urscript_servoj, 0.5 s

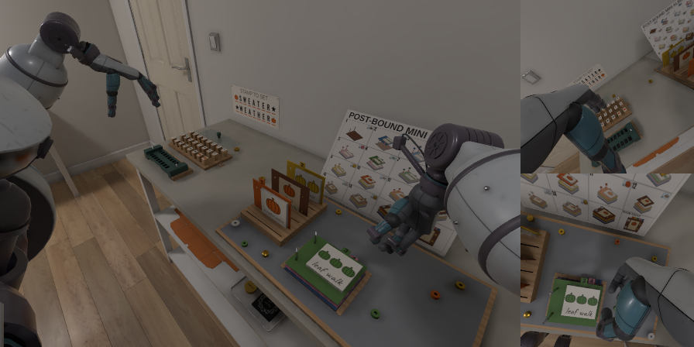R joints 136 51 -96 92 107 -97 60, 706 -245 903, -72 25 -65, 61 -20 -76, 21, tips 24 29 133, 25 85 135, 9 54 93. L joints 10 77 71 125 89 -98 23, 490 526 1083, 0 0 -100, -100 0 0, 119, tips 21 14 152, 30 -130 154, 6 -130 154. Torso joints 268. Base. Camera 279 -374 1353, 53 65 -55, 76 -65 -3
servoj([2.3666, 0.8833, -1.6698, 1.5970, 1.8686, -1.6920, 1.0504]) # right
rq_move(211) # right
set_thumb([0.024, 0.029, 0.133]) # right
set_index([0.025, 0.085, 0.135]) # right
set_middle([0.009, 0.054, 0.093]) # right
servoj([0.1721, 1.3476, 1.2308, 2.1794, 1.5518, -1.7130, 0.4012]) # left
rq_move(0) # left
set_thumb([0.021, 0.014, 0.152]) # left
set_index([0.030, -0.130, 0.154]) # left
set_middle([0.006, -0.130, 0.154]) # left
set_torso([0.268])
set_base([0.000, 0.000, 0.0000])

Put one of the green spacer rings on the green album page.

servoj([2.3407, 1.0023, -1.5886, 1.7779, 1.7309, -1.5594, 0.8213]) # right
rq_move(220) # right
set_thumb([0.024, 0.033, 0.134]) # right
set_index([0.025, 0.083, 0.135]) # right
set_middle([0.009, 0.054, 0.094]) # right
servoj([0.1732, 1.3489, 1.2324, 2.1785, 1.5525, -1.7146, 0.4013]) # left
set_torso([0.267])
set_base([0.000, 0.000, 0.0001])
